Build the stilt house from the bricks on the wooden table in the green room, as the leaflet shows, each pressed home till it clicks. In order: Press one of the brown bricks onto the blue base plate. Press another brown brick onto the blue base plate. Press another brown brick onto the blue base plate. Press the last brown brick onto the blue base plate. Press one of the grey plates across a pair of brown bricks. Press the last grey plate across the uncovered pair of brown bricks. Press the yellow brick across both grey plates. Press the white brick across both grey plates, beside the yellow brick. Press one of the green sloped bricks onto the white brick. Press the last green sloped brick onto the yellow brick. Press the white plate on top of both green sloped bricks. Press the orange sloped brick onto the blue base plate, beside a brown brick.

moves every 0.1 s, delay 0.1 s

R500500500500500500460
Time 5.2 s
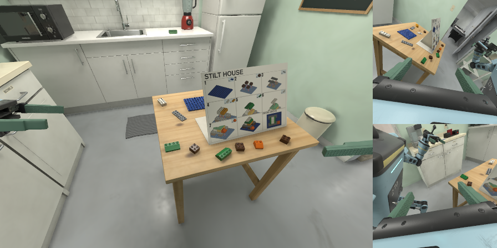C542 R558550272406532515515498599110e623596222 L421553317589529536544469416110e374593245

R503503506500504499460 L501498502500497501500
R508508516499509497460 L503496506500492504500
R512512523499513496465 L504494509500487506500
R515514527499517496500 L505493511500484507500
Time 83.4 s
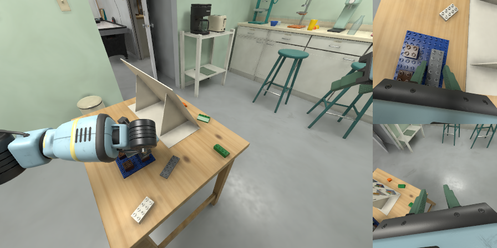C542 R589536320517566573597500477042e636533240 L453613338466583545580500560042e398561291

L504475501500507500500
L510476502500512500500
L517485504499516500510
L521493506499518499500
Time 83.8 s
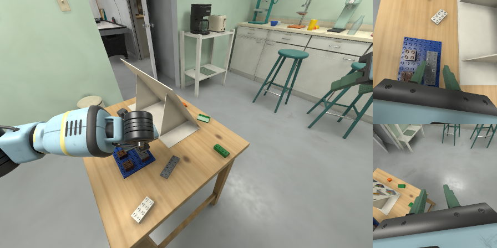C542 R589536320517566573597500477042e637533240 L458604339474583550589501545046e397556292

L523499505499518499500e504494503
L524502504500518499500
L524504503500518500500
L522506499499518500500
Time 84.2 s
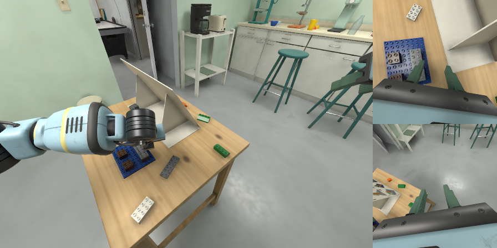C542 R589536320517567573597500477042e636533240 L468604340489583554598500519052e399555293

L522506495499518499500
L521506490499518499500
L519505487500518500500
L517505485500518500500
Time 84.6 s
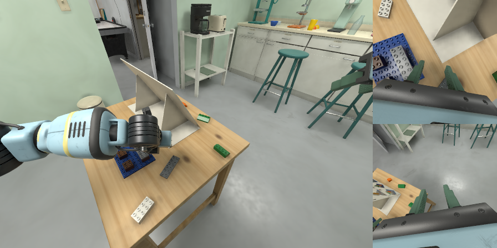C542 R589536320517567573597500477042e636533240 L476606337503584554600500495052e399556293

L515506484499518500500
L513506482499518500500e494498497
L512505480499518500500
L512504480499516500500
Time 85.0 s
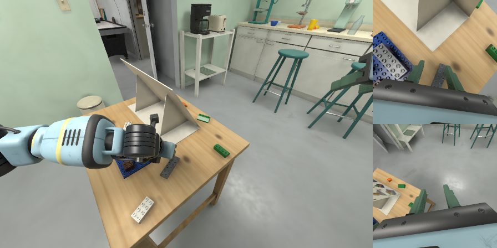C542 R589536320517566573597500477042e636533240 L483609329518585550594501465052e396556291

L510505482499512500500
L506503489500507500500
L502501496
hold
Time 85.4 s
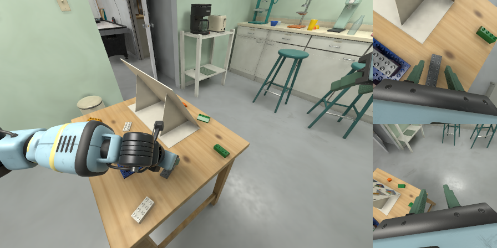C542 R589536320517567573597500477042e637533240 L486610323524585547589501454052e396557291

hold
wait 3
L500510498500501499500
L500519497
L500519498
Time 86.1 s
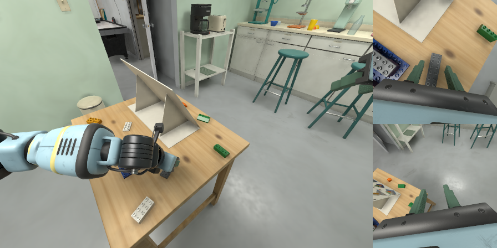C542 R589536320517567573597500477042e636533240 L486613323525585547588500453052e395558291

L501514499
hold
L500502499
L500500500
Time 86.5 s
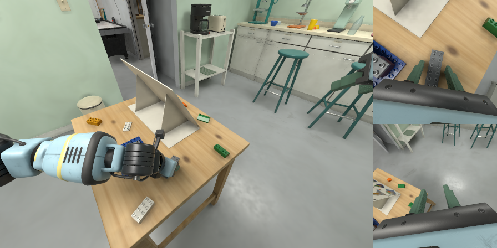C542 R589536320517567573597500477042e637533240 L486618322525585547588500453052e396562290

L500500500500500500469
L500500500
hold
hold
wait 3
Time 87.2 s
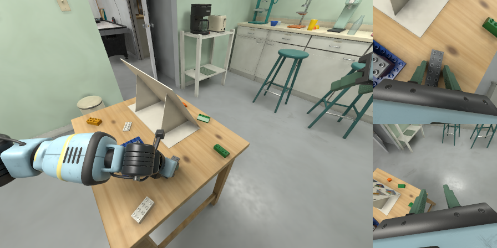C542 R589536320517567573597500477042e637533240 L486618322525585547588500453035e396562290

hold
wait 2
L499489501500495500500e503492504
L497477501500490500500
L493473501500486500500
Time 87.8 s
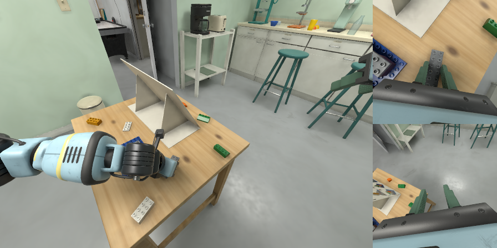C542 R589536320517567573597500477042e637533240 L486614323523585548591500458031e396559291

L487476502500483500500
L480481503500482500500
L475486503500482501500
L472491504500482501500e493493497
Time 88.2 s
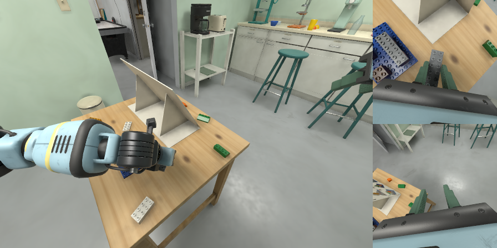C542 R589535320517566573597500477042e636533240 L479605324511585552598499482031e395556291

L471493504500482500500
L471496503500482500500
L470498503500482500500
L470500504500482500500
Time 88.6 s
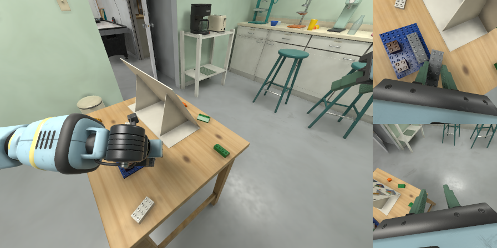C542 R589535320517567573597500477042e636533240 L468602325498585553600499506031e392555289

L469500504500482501500
L470501503500482501500e491498494
L470502502500482500500e490498493
L471503503500482500500e490500493
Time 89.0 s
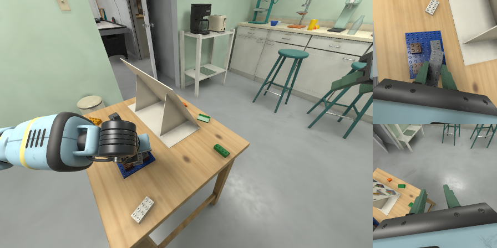C542 R589535320517566573597500477042e636533240 L453603327481585550593499536031e386555285

L471506503500482500500e491502493
L477512502500485500500
L484516501500489501500
L492511500500494501500
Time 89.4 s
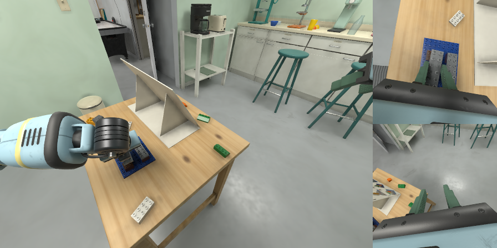C542 R589536320517567573597500477042e637533240 L442606328470585544582499557031e384557283

L498503500500498500500
L500500500
hold
hold
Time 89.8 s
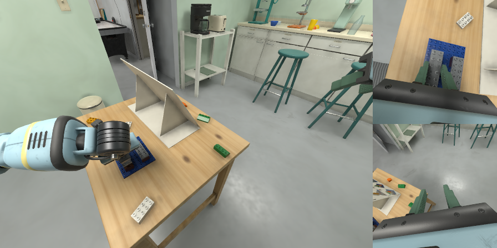C542 R589536320517567573597500477042e636533240 L441608328468585543580500560031e384557283

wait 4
L500502500
L501504500
L501505500
L500504500
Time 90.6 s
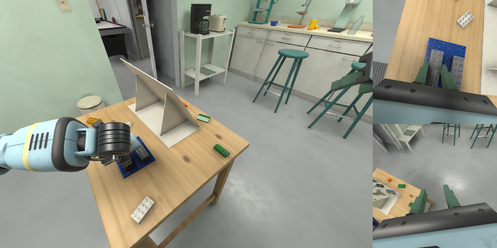C542 R589536320517567573597500477042e636533240 L441609328468585543580500560031e384557283

L500504500
L500504500
L500506500
L500510500
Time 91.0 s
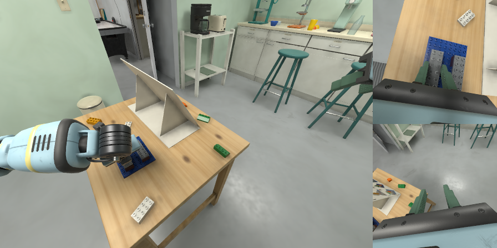C542 R589535320517566573597500477042e636533241 L441611328468584543580499560031e384558283

L500513500499500500500
L500516500
L500514500
L500512500
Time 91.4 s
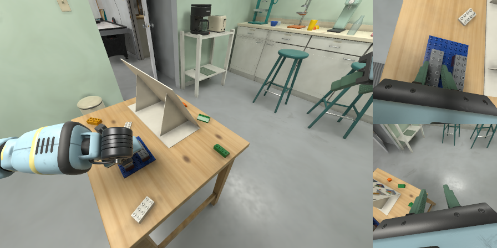C542 R589536320517566573597500477042e636533241 L441612329467584544580500560031e384560283

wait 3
L500506500
L500502499498500499511
L500501499
hold
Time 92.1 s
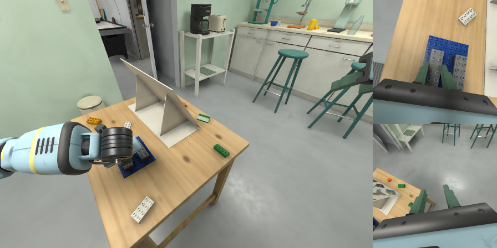C542 R589536320517567573597500477042e636533240 L441613328468584543580500560035e384559283

hold
hold
hold
L499485505500502500500
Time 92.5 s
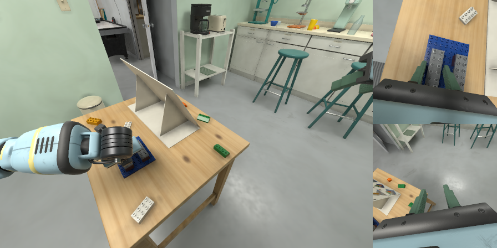C542 R589535320517566573597500477042e636533240 L441613328468585542580500560042e384559283

L497472511500504500500
L493473526501509500500e494483498
L489482541501513500510e492484496
L486490549501515500500e493489496
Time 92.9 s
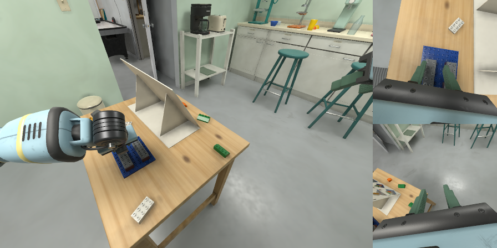C542 R589536320517566573597500477042e636533240 L438603339473584547587500550047e382553282

L486496551502516500500e497495498
L486499551502516501500e498497499
L486500551502516500500
L486502551502516500500
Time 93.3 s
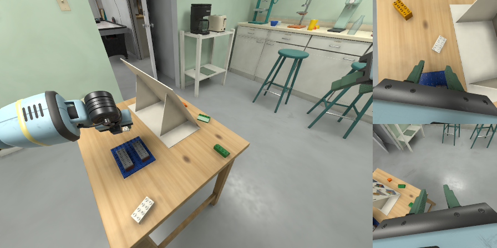C542 R589535320517567573597500477042e636533240 L433601358483583552595500531052e381551281

L487505549502516500500
L490512539502514500500
L493517527502510500500
L497513514501505500500
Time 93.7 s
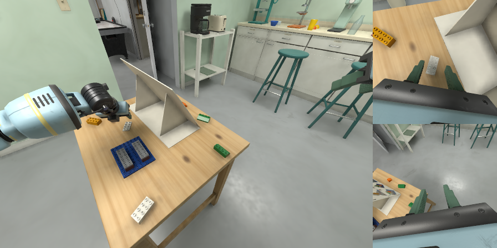C542 R589535320517567573597500477042e636533240 L427606378495582557600500508052e385554284

hold
L500501500
hold
hold
hold
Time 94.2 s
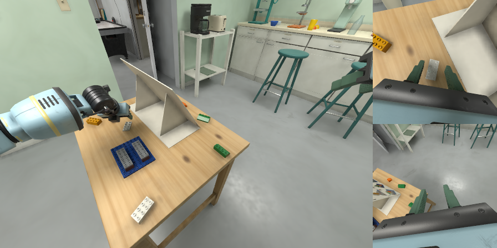C542 R589535320517567573597500477042e636533240 L427607379496582557600500507052e385554284

L500500500
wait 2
L486498503500503500532
L471496505501506500500e486494489
L459495506501508500500
L454494507501509499500
